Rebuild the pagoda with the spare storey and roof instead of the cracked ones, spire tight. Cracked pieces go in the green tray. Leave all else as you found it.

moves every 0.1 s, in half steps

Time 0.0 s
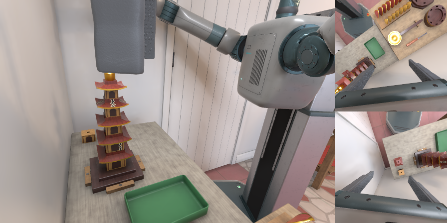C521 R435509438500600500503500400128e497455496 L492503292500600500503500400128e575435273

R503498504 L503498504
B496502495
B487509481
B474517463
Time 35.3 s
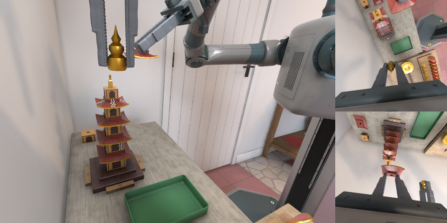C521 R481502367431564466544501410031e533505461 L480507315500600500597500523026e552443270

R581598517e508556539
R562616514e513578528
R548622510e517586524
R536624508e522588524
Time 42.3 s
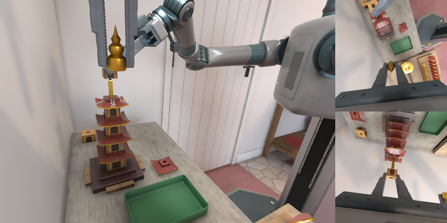C521 R458513363432565466545500411033e534506457 L480507315500600499597500523026e552443270

R508408553
R510434585e498472564
R512472613e502502597 Le494508499
R512506623e510526609
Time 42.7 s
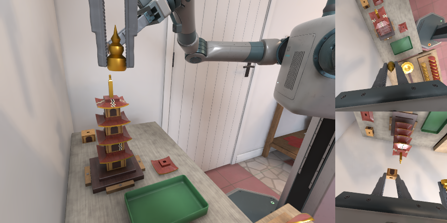C521 R460501376431564466545501411033e533500467 L480507315500600500597500523026e552443270

R512548614
R511580596500500500500
R511606574
R508620557
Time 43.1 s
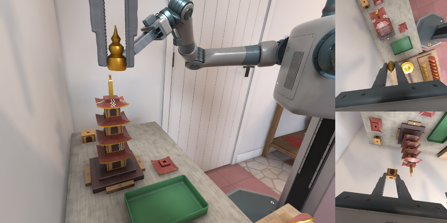C521 R461513393431564466545500411033e537511484 L480507315500600499597500523026e552444270

R507626541
R507630532
R506632525e536586531
R506634520e537582525
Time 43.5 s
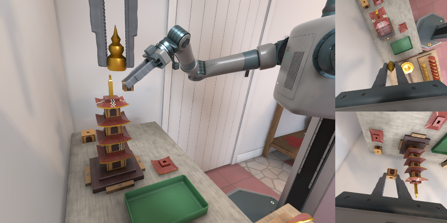C521 R462536400431564466545500411033e543528492 L480507315500600499597500523026e552444270

R505634518500502500500e538580518
R505634513
R504632511
R503632508
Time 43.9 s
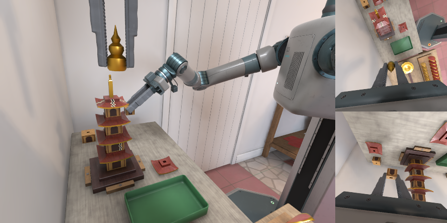C521 R462560402431564467544500410033e550542494 L480507315500600499597500523026e552444270

R505626504
R505614504
R504590502e527542495
R504566502
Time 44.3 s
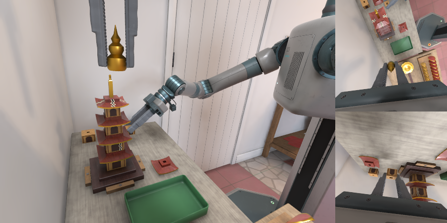C521 R462581403431564467544500410033e557553494 L480507315500600499597500523026e552444270

R504536502
hold
hold
hold
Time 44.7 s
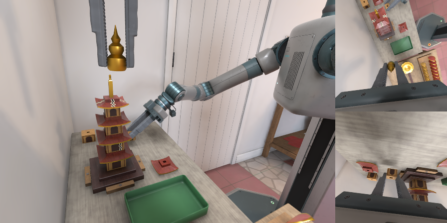C521 R463586403431564467544500410033e558555494 L480507315500600499597500523026e552444270

R502514501
R504530502
R504540502
R504532502
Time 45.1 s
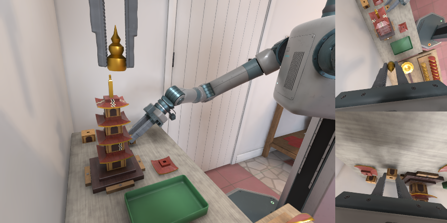C521 R463591403431564466544500410033e560557493 L480507315500600499597500523026e552444270

R504520502
hold
R502500501
hold
hold
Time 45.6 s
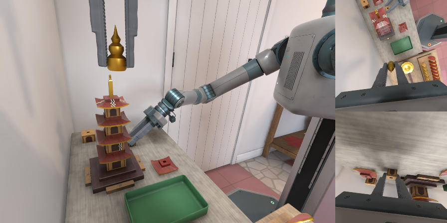C521 R463593403431564467544500410033e561559493 L480507315500600499597500523026e552444270

R502496501500500500525
hold
hold
R502498501
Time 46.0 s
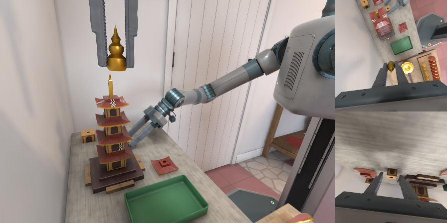C521 R463593403431564467544500410058e561559493 L480507315500600499597500523026e552444270

R504496502500500500504
R514480507
R527456513
R544424515
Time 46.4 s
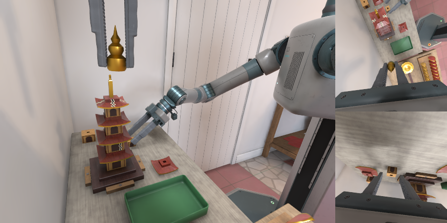C521 R466589404431564467544500410062e561558494 L480507315500600499597500523026e552444270

R553398510e489466532
R554382495e476456517
R547376476e462450495
R538376454e452448470
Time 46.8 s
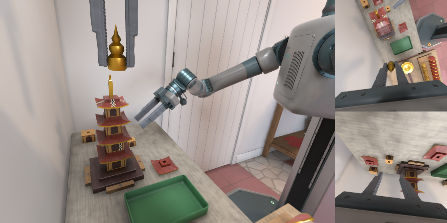C521 R474569402431564467544500410062e558552498 L480507315500600499597500523026e552444270

R529378441e444444451
R519382429500498500500e443440435
R511386421e443436426
R504394418
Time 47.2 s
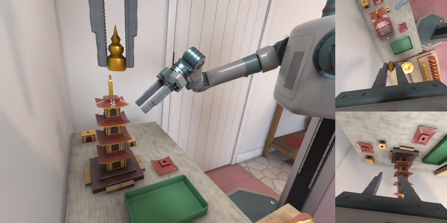C521 R477548389431564466545500410062e548541488 L480507315500600499597500523026e552444270

R498404417
R488416419
R476426422
R463446429
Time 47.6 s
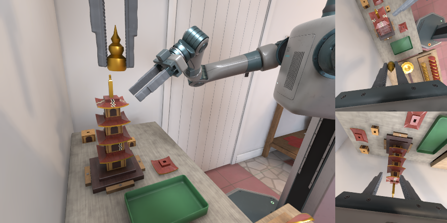C521 R473534375431565466545500410062e540530473 L480507315500600499597500523026e552444270

R455462436
R447484448
R447498459
R448506470
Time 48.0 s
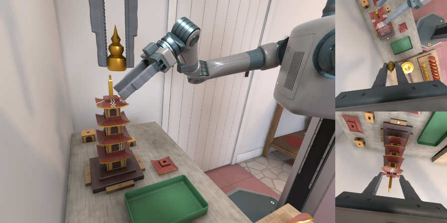C521 R464532365432565466545500411062e537524461 L480507315500600499597500523026e552444270

R458508477
R473504487
hold
hold
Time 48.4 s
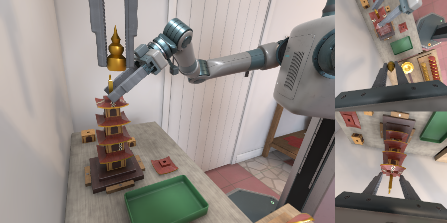C521 R459533363431564466545500411062e537523457 L480507315500600499597500523026e552444270

hold
R503498504500500500460
R504498502500500500460
R504498502500500500460
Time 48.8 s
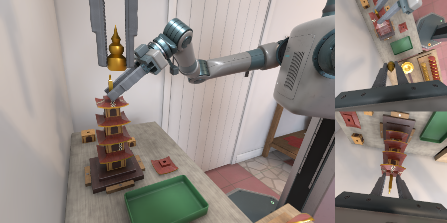C521 R459533363431564466545500411037e537523457 L480507315500600499597500523026e552444270

R502498501500500500490
R502498501500500500490
R504498502498500499490
hold
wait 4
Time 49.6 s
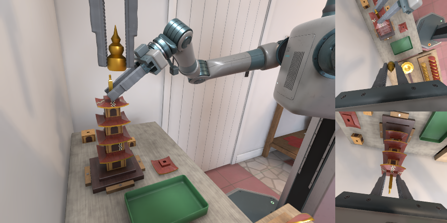C521 R459533363431564466545500411037e537524458 L480507315500600499597500523026e552444270

R502476501e496480500
R502452501
R501420503
R504404502
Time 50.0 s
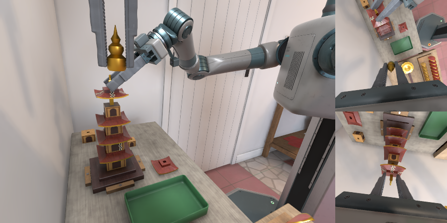C521 R459524363432564465545499411037e536519457 L480507315500600499597500523026e552444270

R504392502
R506390501
R516392490501498503500
R533400474
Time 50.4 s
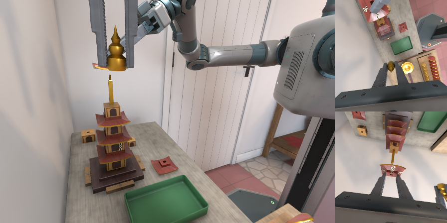C521 R460506362432564465545500411037e534506454 L480507315500600499597500523026e552444270

R555424451499494502500e498442463
R575452432500492500500e500440469
R587488420500490500500e502460472
R591516417500490500500e502468472
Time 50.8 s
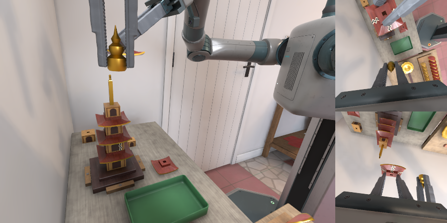C521 R473499350433564462549500413037e534496449 L480507315500600499597500523026e552444270

R583552425500490500500e504504478
R574580434500488500500e504534482
R559602446498486499500
R549614457498486499500
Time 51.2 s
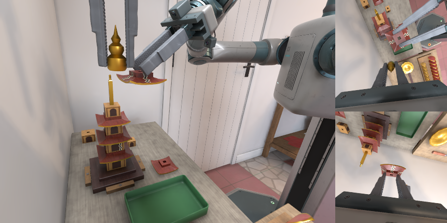C521 R485513338436564458555500417037e534500445 L480507315500600499597500523026e552443270

R539620465500488500500
R534622470500488500500
R530624475501488498500e513580500
R528626478501490498500e515576505
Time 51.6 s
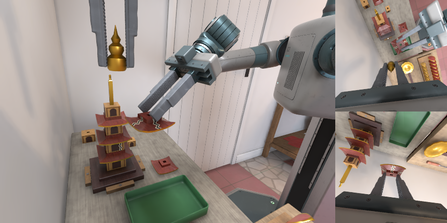C521 R490535332439564453561500421037e536515445 L480507315500600499597500523026e552444270

R524626483500490500500
R521628484500490500500
R519628485500490500500
R518628486500490500500e526574506
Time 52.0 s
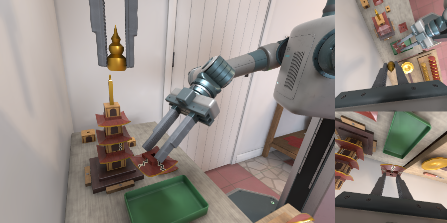C521 R493559329442564450566500424037e540529446 L480507315500600499597500523026e552444270

R517620488500490500500e526566506
R513608491498490499500e530570503
R512586494e529562500
R508562497500496500500
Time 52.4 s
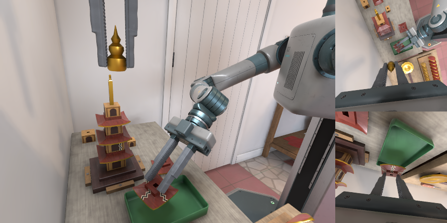C521 R495577327445564447569499428037e545541447 L480507315500600499597500523026e552444270

R505532498
R504512500500498500500
hold
R502498501
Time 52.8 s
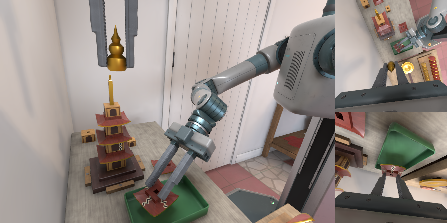C521 R495580327445564446570500429037e546544447 L480507315500600499597500523026e552444270

hold
R502500501
R502512501
R503528499
R503538499
